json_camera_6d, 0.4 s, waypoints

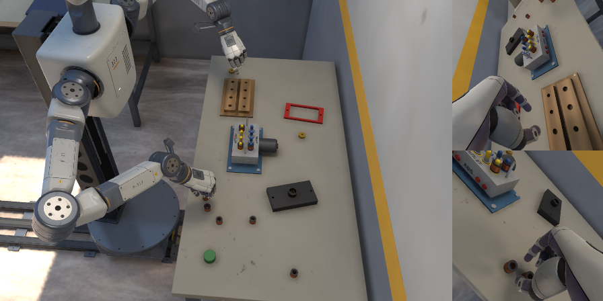R -73 136 1300, 0 63 77, 98 -14 11, 14, tips 15 26 124, 15 68 125, 7 44 74, -10 40 66, -22 39 59. L 36 -319 1548, 25 56 79, -27 -75 61, 14, tips 15 -26 124, 15 -67 126, 6 -43 74, -10 -41 66, -21 -39 59. Base. Camera 1144, 0 -63 -77
{"right": {"position": [-0.073, 0.136, 1.300], "rotation": [-0.181, -0.761, 0.623, 0.984, -0.141, 0.113], "gripper": 0.014, "thumb": [0.015, 0.026, 0.124], "index": [0.015, 0.068, 0.125], "middle": [0.007, 0.044, 0.074], "ring": [-0.010, 0.040, 0.066], "little": [-0.022, 0.039, 0.059]}, "left": {"position": [0.036, -0.319, 1.548], "rotation": [-0.931, 0.363, 0.038, -0.265, -0.746, 0.611], "gripper": 0.014, "thumb": [0.015, -0.026, 0.124], "index": [0.015, -0.067, 0.126], "middle": [0.006, -0.043, 0.074], "ring": [-0.010, -0.041, 0.066], "little": [-0.021, -0.039, 0.059]}, "base": [0.000, 0.000, 0.000]}

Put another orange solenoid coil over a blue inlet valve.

{"right": {"position": [-0.066, 0.145, 1.335], "rotation": [-0.183, -0.760, 0.623, 0.983, -0.143, 0.114], "gripper": 0.019, "thumb": [0.014, 0.022, 0.124], "index": [0.015, 0.071, 0.125], "middle": [0.007, 0.044, 0.074], "ring": [-0.010, 0.040, 0.066], "little": [-0.021, 0.038, 0.059]}, "left": {"position": [0.036, -0.319, 1.548], "rotation": [-0.931, 0.362, 0.038, -0.265, -0.746, 0.611], "gripper": 0.014, "thumb": [0.015, -0.026, 0.124], "index": [0.016, -0.067, 0.125], "middle": [0.006, -0.043, 0.074], "ring": [-0.010, -0.041, 0.066], "little": [-0.021, -0.039, 0.059]}, "base": [0.000, 0.000, 0.000]}
